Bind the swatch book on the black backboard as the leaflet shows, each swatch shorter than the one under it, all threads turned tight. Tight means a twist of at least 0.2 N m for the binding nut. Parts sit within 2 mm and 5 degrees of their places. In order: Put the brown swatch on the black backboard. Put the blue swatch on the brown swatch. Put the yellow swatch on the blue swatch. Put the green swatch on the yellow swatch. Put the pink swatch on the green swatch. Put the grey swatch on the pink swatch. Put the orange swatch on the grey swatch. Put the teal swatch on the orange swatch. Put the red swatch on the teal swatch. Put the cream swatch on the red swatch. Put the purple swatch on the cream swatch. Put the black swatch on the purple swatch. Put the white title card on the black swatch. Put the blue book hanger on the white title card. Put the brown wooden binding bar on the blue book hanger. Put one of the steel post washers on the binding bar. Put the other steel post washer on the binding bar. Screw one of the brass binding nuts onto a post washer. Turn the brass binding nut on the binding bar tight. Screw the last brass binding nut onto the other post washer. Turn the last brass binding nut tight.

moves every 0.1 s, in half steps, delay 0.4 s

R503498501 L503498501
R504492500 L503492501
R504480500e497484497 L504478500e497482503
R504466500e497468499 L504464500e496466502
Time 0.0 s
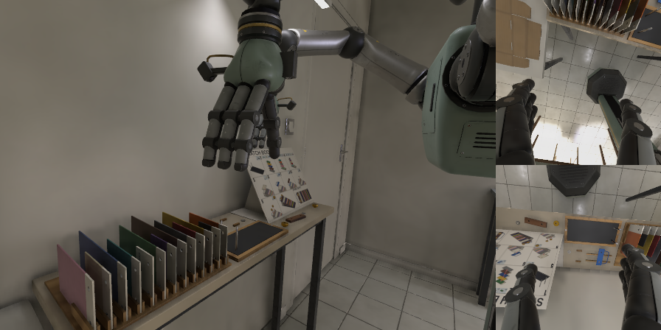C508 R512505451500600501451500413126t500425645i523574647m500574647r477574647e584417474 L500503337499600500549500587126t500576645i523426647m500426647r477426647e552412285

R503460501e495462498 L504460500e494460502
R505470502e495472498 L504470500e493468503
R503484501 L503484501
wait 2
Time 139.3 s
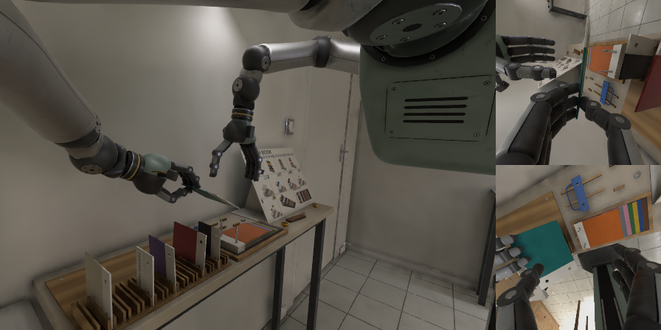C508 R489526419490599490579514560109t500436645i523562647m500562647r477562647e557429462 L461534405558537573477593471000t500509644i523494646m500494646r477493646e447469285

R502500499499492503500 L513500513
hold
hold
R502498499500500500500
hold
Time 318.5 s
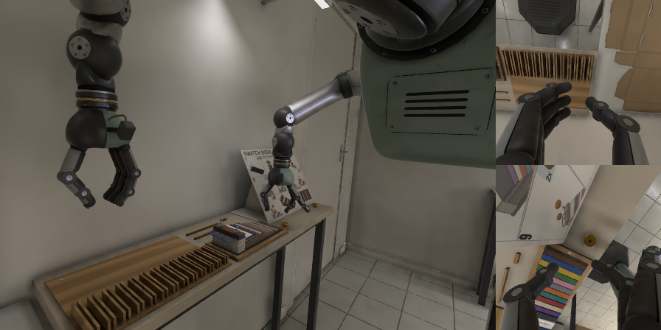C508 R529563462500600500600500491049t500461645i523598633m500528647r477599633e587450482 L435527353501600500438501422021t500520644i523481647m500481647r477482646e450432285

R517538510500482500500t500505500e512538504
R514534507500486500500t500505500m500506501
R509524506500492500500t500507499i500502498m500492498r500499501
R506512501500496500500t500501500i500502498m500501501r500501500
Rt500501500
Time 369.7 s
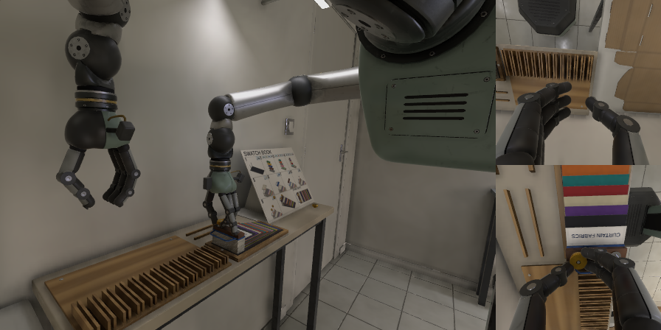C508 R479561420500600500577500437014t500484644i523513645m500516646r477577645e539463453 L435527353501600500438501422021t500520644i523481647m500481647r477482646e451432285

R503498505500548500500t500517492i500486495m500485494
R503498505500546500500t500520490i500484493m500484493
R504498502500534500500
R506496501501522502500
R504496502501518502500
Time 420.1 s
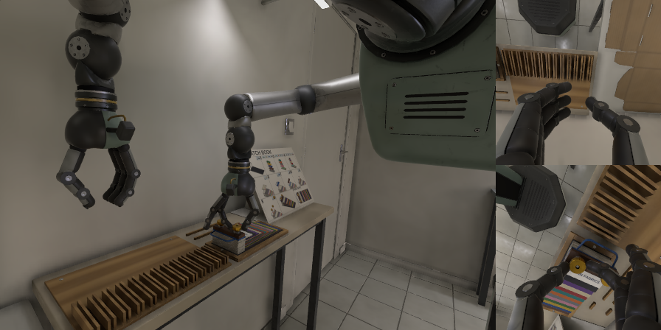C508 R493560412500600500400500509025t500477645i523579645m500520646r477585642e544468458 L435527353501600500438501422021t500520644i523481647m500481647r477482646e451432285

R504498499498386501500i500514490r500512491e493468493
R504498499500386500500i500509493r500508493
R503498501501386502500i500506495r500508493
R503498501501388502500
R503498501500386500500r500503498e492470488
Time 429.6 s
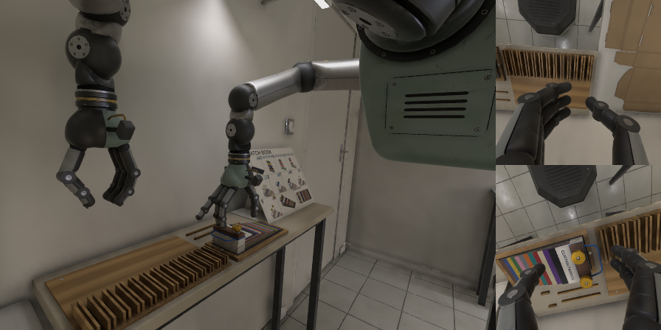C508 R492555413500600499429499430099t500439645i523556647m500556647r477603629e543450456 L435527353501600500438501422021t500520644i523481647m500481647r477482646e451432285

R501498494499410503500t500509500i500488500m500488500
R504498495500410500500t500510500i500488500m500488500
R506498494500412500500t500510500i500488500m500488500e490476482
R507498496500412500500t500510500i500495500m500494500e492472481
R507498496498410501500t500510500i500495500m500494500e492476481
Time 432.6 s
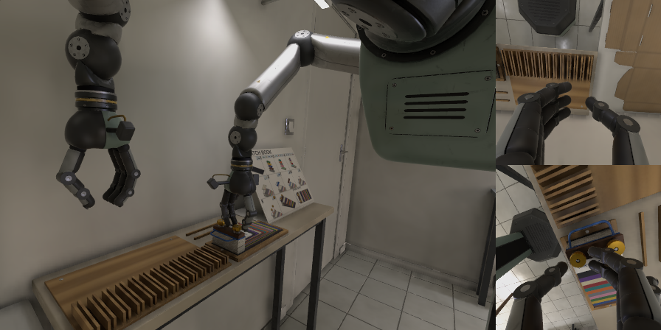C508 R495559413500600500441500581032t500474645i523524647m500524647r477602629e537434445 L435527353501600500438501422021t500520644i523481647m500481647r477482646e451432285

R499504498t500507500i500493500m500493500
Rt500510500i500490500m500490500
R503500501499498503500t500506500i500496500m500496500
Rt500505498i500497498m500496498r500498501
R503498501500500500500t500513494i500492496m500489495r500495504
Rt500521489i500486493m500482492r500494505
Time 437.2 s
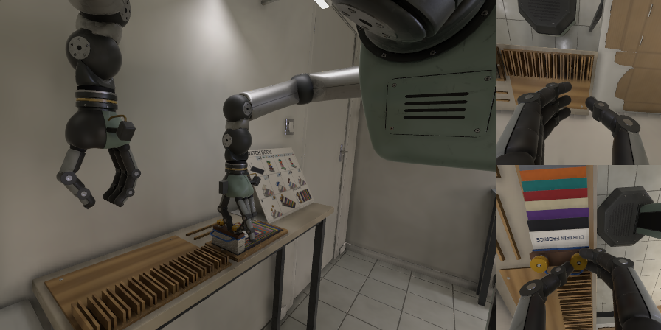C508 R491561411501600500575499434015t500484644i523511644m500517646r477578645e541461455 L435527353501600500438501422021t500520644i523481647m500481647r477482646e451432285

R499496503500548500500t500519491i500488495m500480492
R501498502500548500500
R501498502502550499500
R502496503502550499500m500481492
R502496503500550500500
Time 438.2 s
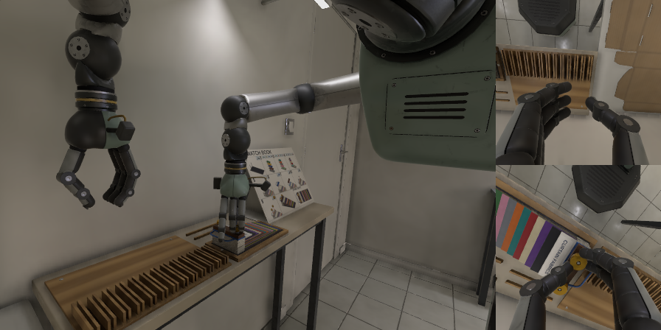C508 R491561412501600499491499400015t500484644i523510644m500517646r477578645e544468457 L435527353501600500438501422021t500520644i523481647m500481647r477482646e451432285

R504496502500550500500
R504498502500550500500
R504496502500550500500
R504496502500550500500
R504498502500548500500
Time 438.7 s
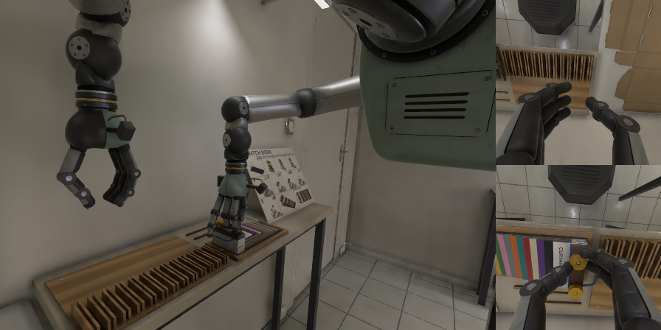C508 R491561413501600499446499416015t500484644i523510644m500517646r477578645e545472458 L435527353501600500438501422021t500520644i523481647m500481647r477482646e451432285

R506498501500548500500
R506496501502550499500
R504496499502542499500
R503498501500528500500
R503498501498520501500
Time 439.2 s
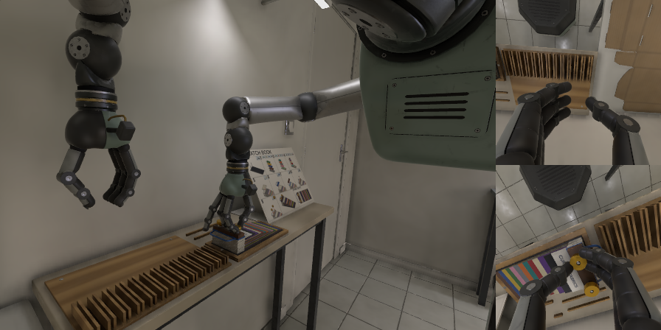C508 R492561414500600498414499449015t500484644i523510644m500517646r477578645e547475458 L435527353501600500438501422021t500520644i523481647m500481647r477482646e451432285

R503498501500500500500
hold
hold
hold
hold
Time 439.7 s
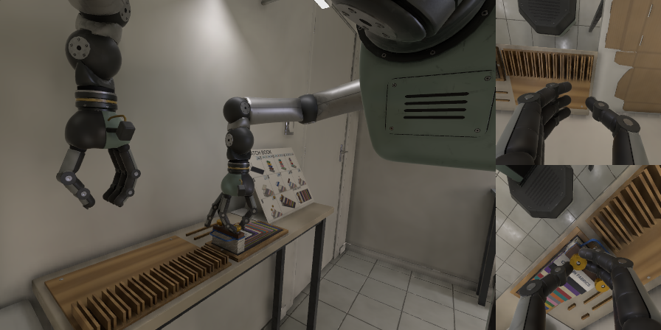C508 R493561414500600499402500480015t500484644i523510644m500517646r477578645e548476459 L435527353501600500438501422021t500520644i523481647m500481647r477482646e451432285

Rt500518492m500482493
R503498501501498502500t500509497i500495498m500491497
R503498501501496502500t500499500i500500501m500499500e498490501
R503498501500496500500i500501500m500501500e496482501
R503498501500496500500e494484499
R503500501500496500500t500500499i500501499m500501499e494484499
R503498501500496500500t500499500i500501500m500501500e494482499
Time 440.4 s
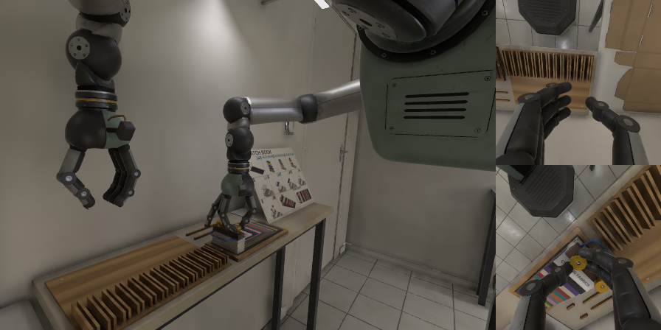C508 R493561414500600500403500476016t500483644i523510644m500517646r477578645e547476458 L435527353501600500438501422021t500520644i523481647m500481647r477482646e451432285

R503494501500494500500t500495500i500506500m500505500r500503499e493482497
R502492499500488500500t500493500i500511501m500507500r500514492e489474495
R501494497500452500500i500513501m500506500r500514492e486454493
R499498496500410500500t500497500i500508501m500502500r500513492
R497498495499392503500i500503501r500512491
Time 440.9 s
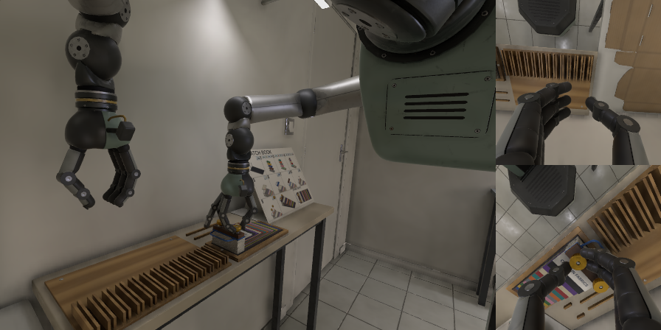C508 R492561414500600500404500472021t500481644i523513645m500519646r477578645e546471459 L435527353501600500438501422021t500520644i523481647m500481647r477482646e451432285

R498498494498390501500r500510492e488470489
R499498496500390500500r500508493
R501498494500390500500
R503500493498388501500
R504498492498388501500e491468489
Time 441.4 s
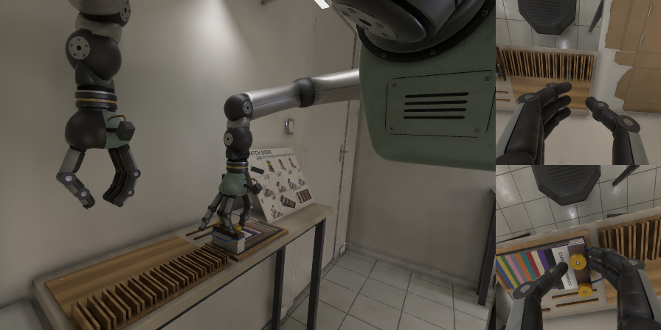C508 R491560413500600500435500424032t500475645i523525646m500525646r477594636e543462457 L435527353501600500438501422021t500520644i523481647m500481647r477482646e451432285

R507498493499390503500e489466483
R506496494501390502500
R507498496500390500500
R509498496498390501500
R511498498498390501500e494470487
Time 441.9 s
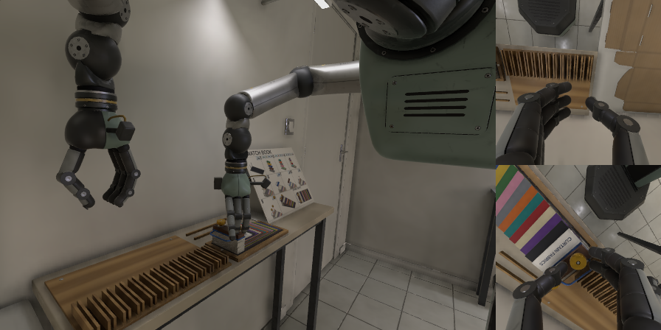C508 R491560412500600500534499406032t500475645i523524646m500524646r477602629e540454454 L435527353501600500438501422021t500520644i523481647m500481647r477482646e450432285

R509498499500396500500e491464480
R506498498500434500500e493482486
hold
hold
hold
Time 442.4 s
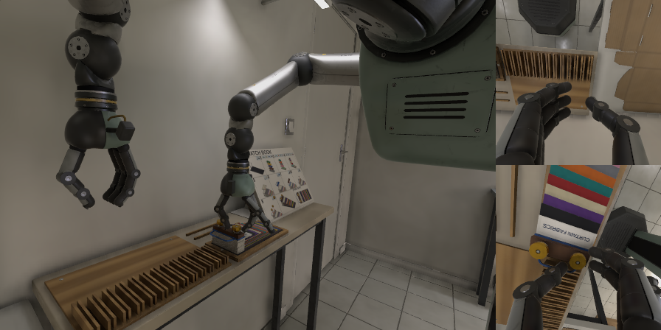C508 R493560410500600500598500482032t500475645i523524646m500524646r477602629e538445450 L435527353501600500438501422021t500520644i523481647m500481647r477482646e451432285

R503502501499500503500t500501500i500499500m500499500
R502506499t500504500i500496500m500495500
Rt500508500i500492500m500492500
Rt500511500i500489500m500489500
Rt500502500i500499500m500499500
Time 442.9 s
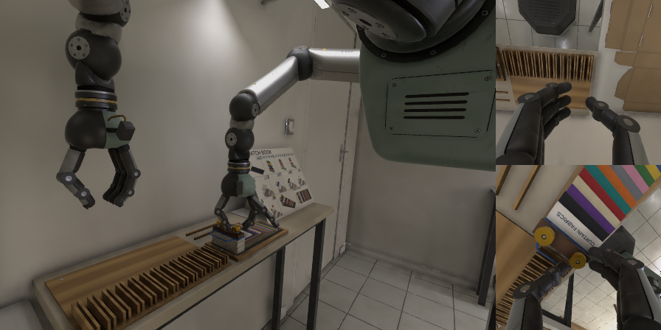C508 R493560410501600500599499511032t500475645i523524646m500524646r477602629e538443449 L435527353501600500438501422021t500520644i523481647m500481647r477482646e451432285

Rt500508497i500494498m500493498r500498502
Rt500516492i500489495m500486494r500496504
Rt500522489i500484493m500481492r500494505
R503498501500502500500r500494505
R501498502500512500500t500518492i500488495m500483493r500494505
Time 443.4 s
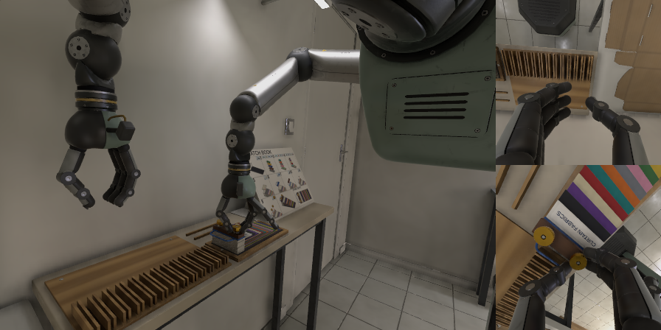C508 R493561410500600500599500511018t500481645i523516646m500518647r477602629e538443449 L435527353501600500438501422021t500520644i523481647m500481647r477482646e451432285

R501498502500518500500t500519492i500486495m500482493r500493505
R501498502501514502500t500514495i500490497m500486495r500493505
Rt500515494i500489496r500493504
Rt500517493i500487495m500484494r500493504
R502498503t500519491i500485494m500482493r500493504
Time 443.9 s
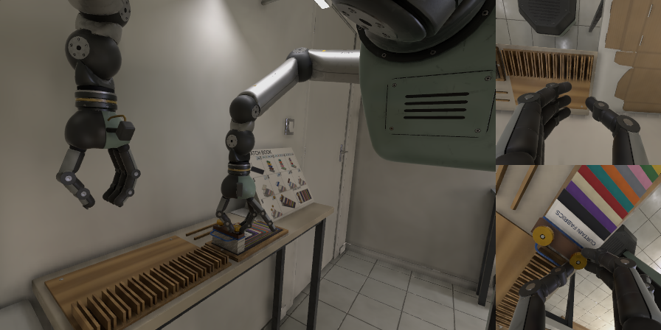C508 R493561410500600500600500507013t500485643i523513645m500516646r477596635e538444449 L435527353501600500438501422021t500520644i523481647m500481647r477482646e451432285

R502498503500502500500r500493504
R502498503500510500500r500494503
R502498503500516500500
hold
Rm500485493r500497501
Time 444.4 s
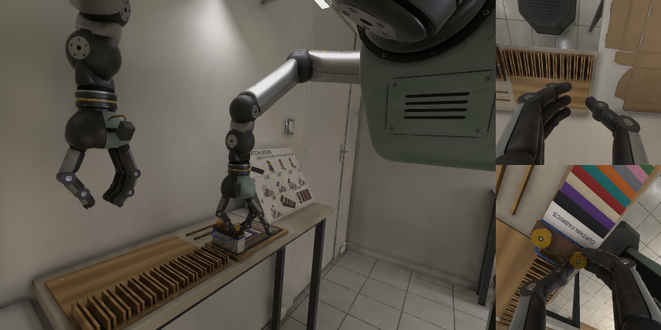C508 R493561409500600500600500501013t500485643i523514645m500515646r477585641e538445449 L435527353501600500438501422021t500520644i523481647m500481647r477482646e451432285

R502498503501502502500
hold
hold
R501498504500516500500
R501498504500530500500
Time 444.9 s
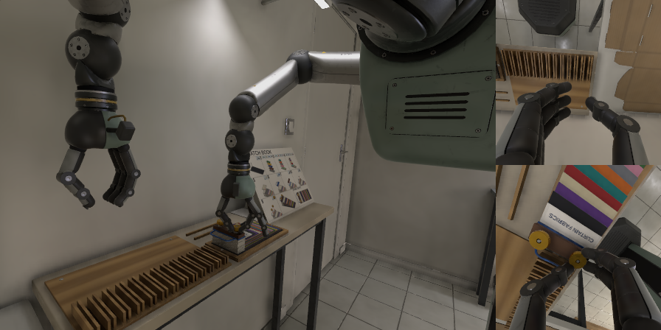C508 R493561409500600500600500494011t500485643i523514645m500514646r477579645e538445450 L435527353501600500438501422021t500520644i523481647m500481647r477482646e451432285

R501498504500522500500
hold
hold
R502498503500518500500i500484493m500486494
R502498503500530500500
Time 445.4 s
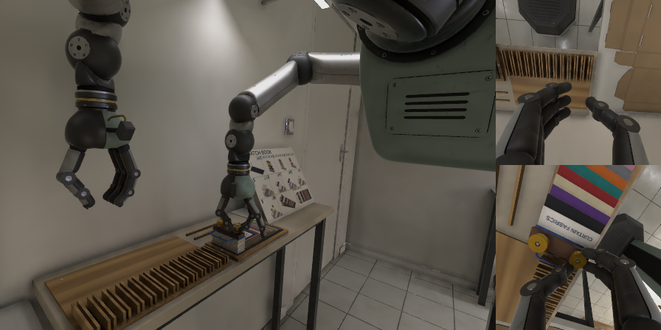C508 R492561409500600500599500483010t500485643i523514645m500513645r477577645e538446450 L435527353501600500438501422021t500520644i523481647m500481647r477482646e451432285

R502498503501522502500e500500500
hold
R505498504500502500500
hold
hold
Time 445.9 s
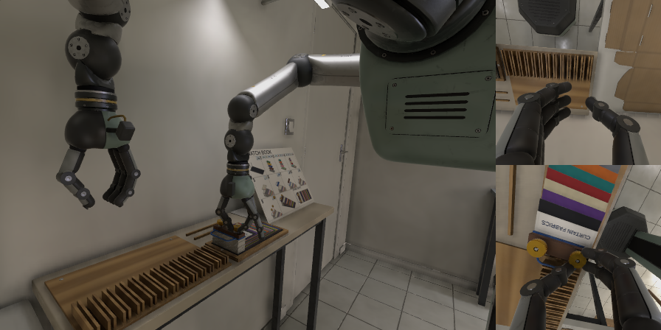C508 R492561410500600500595500470010t500485643i523514645m500513645r477577645e538448451 L435527353501600500438501422021t500520644i523481647m500481647r477482646e451432285

R505498504500516500500
R502498503500530500500
R503498505500522500500
R505498504
hold
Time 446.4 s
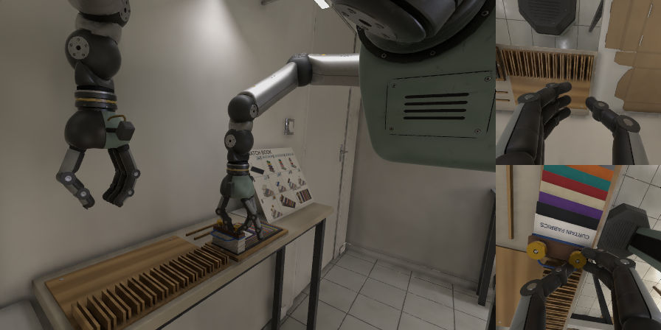C508 R492561410500600500594500467010t500485643i523514645m500513645r477577645e538447450 L435527353501600500438501422021t500520644i523481647m500481647r477482646e451432285

hold
R505498504500518500500
R505498504500532500500
R505498504500522500500
Ri500483492m500488495
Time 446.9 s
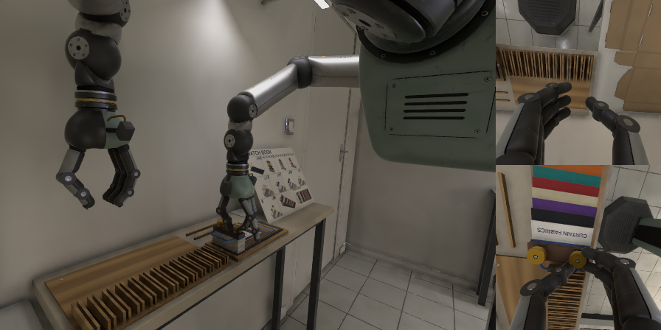C508 R492561410500600500589500454010t500485643i523514645m500513645r477577645e539448451 L435527353501600500438501422021t500520644i523481647m500481647r477482646e451432285

hold
R507498507503502501500i500482492m500491497
hold
hold
R503498501500500500500
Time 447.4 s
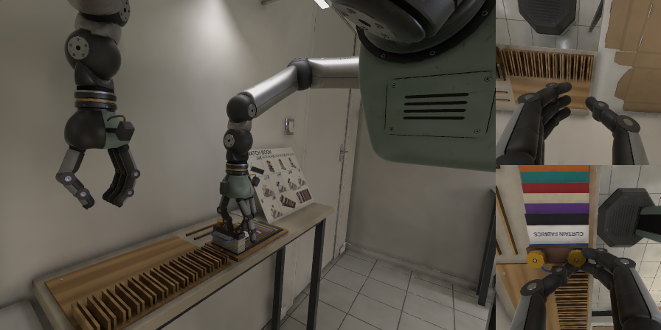C508 R491561409499600499582500442006t500486643i523514645m500510644r477577645e539450452 L435527353501600500438501422021t500520644i523481647m500481647r477482646e451432285

hold
R505498504i500481491m500496498
hold
Rt500513494i500483492m500499499
Rt500505498i500493497m500499500
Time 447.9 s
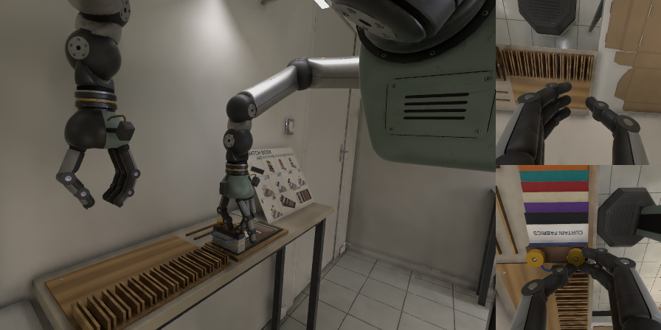C508 R491561409499600500581500442000t500488642i523514645m500506643r477577645e539450451 L435527353501600500438501422021t500520644i523481647m500481647r477482646e451432285

Rt500499500i500500501m500499500
Ri500501500m500501500
Rt500499500
Ri500500499
Rt500498500i500501500m500502500
Rt500493500i500506500m500509501r500506497
Rt500488501i500509500m500516502r500515492
Rt500487501m500518502r500517491
Rt500489502i500503501m500511502r500516490
Rt500497501m500503501r500512491
Rr500506495
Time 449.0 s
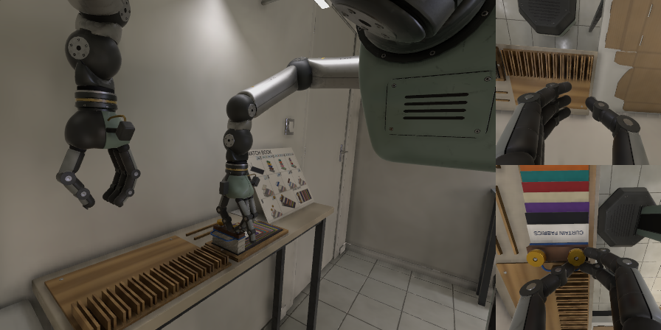C508 R491561409499600500581501442008t500484643i523518646m500510644r477578645e539450451 L435527353501600500438501422021t500520644i523481647m500481647r477482646e451432285

Rt500502500i500499500
Rr500504496
hold
Rr500504496
Rr500504496
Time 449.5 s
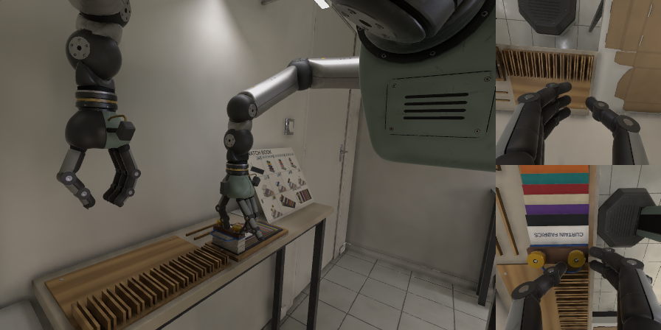C508 R491561409499600500581501442034t500473645i523524647m500525646r477598633e539450452 L435527353501600500438501422021t500520644i523481647m500481647r477482646e451432285

Rr500504496
hold
R504496507
R506494513501498497500
R509494513501474497500r500504496
R510496508500442500500
R509498503501424502500
R509500499500422500500
R506498498500446500500r500504496
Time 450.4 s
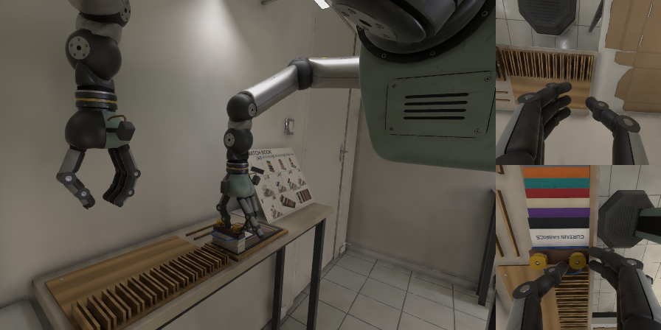C508 R492560411501600500583500444032t500474645i523524647m500524646r477598633e539449452 L435527353501600500438501422021t500520644i523481647m500481647r477482646e451432285

R504498499498478501500e498488494
hold
hold
R501500494r500504496
R499502491t500501500i500498500m500499500r500505495
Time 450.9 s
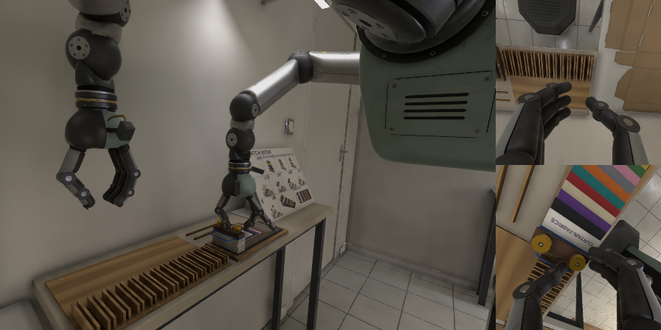C508 R493560411500600500600500498032t500474645i523524647m500524646r477598634e539445451 L435527353501600500438501422021t500520644i523481647m500481647r477482646e451432285

R500502493t500505500i500495500m500495500
Rt500508500i500491500m500492500
Rt500511500i500489500m500490500
Rt500502500i500498500m500499500r500505496
Rt500508497i500494498m500494498r500503498
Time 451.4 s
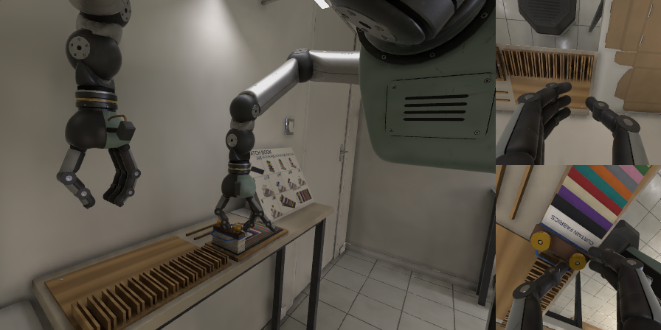C508 R493561410500600500600500498031t500475645i523523647m500524646r477597634e538444450 L435527353501600500438501422021t500520644i523481647m500481647r477482646e451432285

Rt500516492i500489494m500487494r500499500
Rt500522489i500484492m500482492r500495504
Rt500515493i500490496m500487495r500494505
Rt500516493i500490496m500486495r500494505
Rt500518492i500488495m500485494r500493505
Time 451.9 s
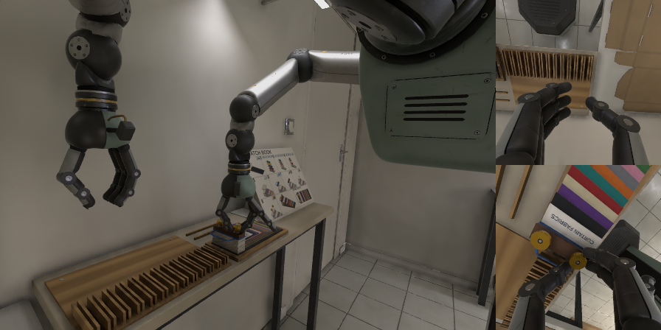C508 R493561410500600500600500498018t500482644i523514646m500517646r477600632e538444449 L435527353501600500438501422021t500520644i523481647m500481647r477482646e451432285

Rt500521491i500486495m500483494
hold
Rr500496502
Ri500486494m500483493r500496502
R503496501500502500500r500495503
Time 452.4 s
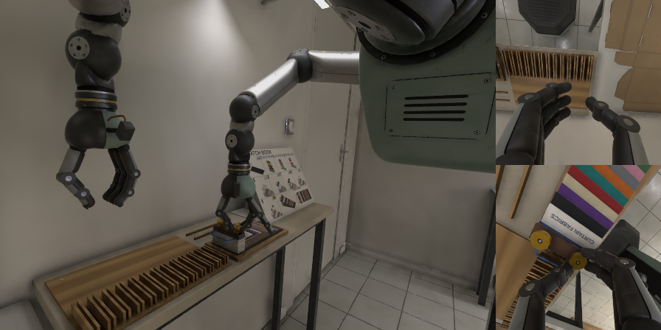C508 R493561410500600500600500498014t500483643i523512645m500516645r477591639e538444449 L435527353501600500438501422021t500520644i523481647m500481647r477482646e451432285

R501496502500514500500r500495503
R501498502501524502500
R501498502501518502500
R504496502500508500500
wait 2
R503498501500508500500
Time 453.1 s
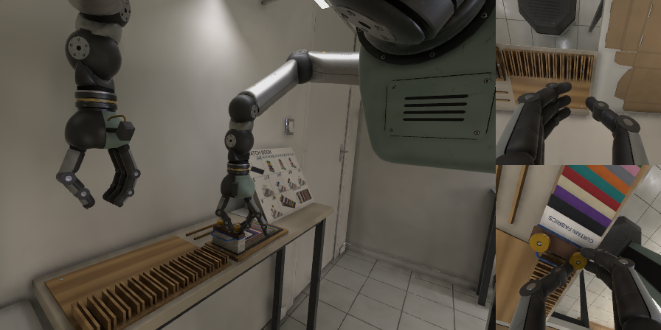C508 R493561410500600500599500488013t500484644i523512645m500515646r477583643e538445450 L435527353501600500438501422021t500520644i523481647m500481647r477482646e451432285

R503498501501514502500
R503498501501510502500
hold
hold
R503496501500508500500
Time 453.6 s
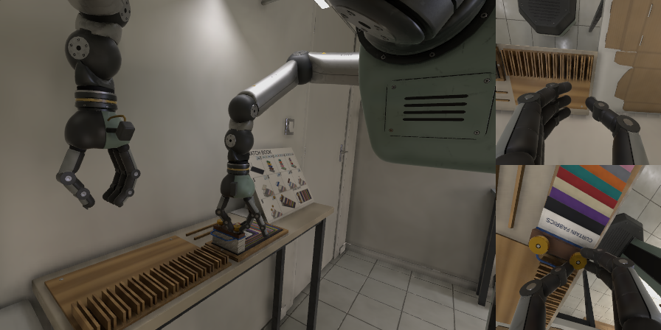C508 R492561410500600500599500483013t500484644i523512645m500515646r477582644e538446450 L435527353501600500438501422021t500520644i523481647m500481647r477482646e451432285

R501496502500514500500
hold
hold
hold
hold
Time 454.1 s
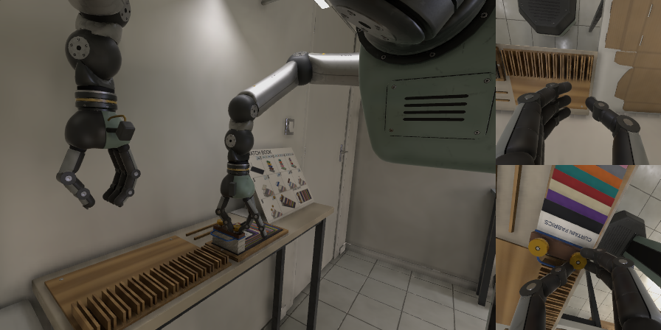C508 R492561410500600501597500477013t500484644i523512645m500515646r477582644e538446450 L435527353501600500438501422021t500520644i523481647m500481647r477482646e451432285

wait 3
R501496502500518500500
R501496502500530500500m500481492
R501496502500522500500
R503496501500510500500
hold
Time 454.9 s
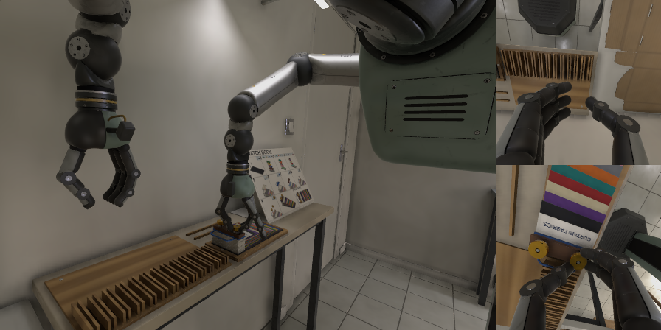C508 R492561410500600500596500472014t500484644i523512645m500516646r477582644e538447450 L435527353501600500438501422021t500520644i523481647m500481647r477482646e451432285

hold
R503496501501508502500
R503496501501516502500
hold
R503496501500506500500
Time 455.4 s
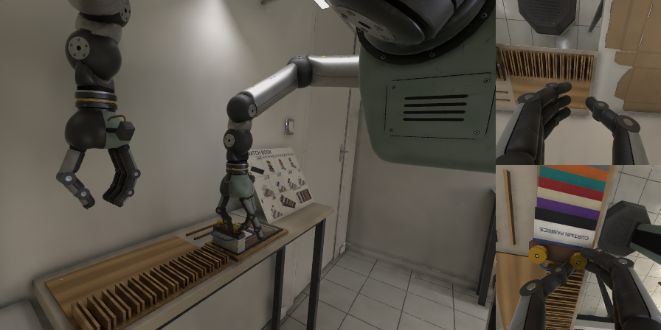C508 R492561410501600500592500460014t500484644i523512645m500516646r477582644e538448451 L435527353501600500438501422021t500520644i523481647m500481647r477482646e451432285

hold
hold
R502496503500500500500t500515493i500489496m500487495
Rt500505498i500496499m500496499
Rt500499500i500501500m500501500
